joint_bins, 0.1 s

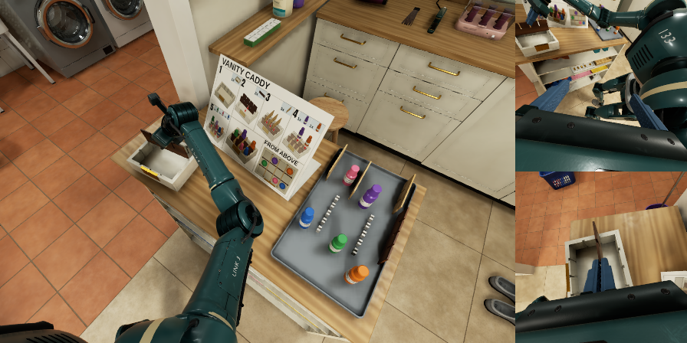R joints 57 19 -36 68 -118 73 -28, 655 -101 960, 38 53 -76, 81 -59 -1, 3. L joints -1 69 45 128 -37 97 -25, 241 258 1183, 0 -81 -59, -99 -9 13, 110. Torso joints 406. Base. Camera 118 -336 1542, 53 -7 -84, -15 -99 -1

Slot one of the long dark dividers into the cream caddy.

128 128 128 128 128 128 128 0 128 128 128 128 128 128 128 255 128 128 128 128
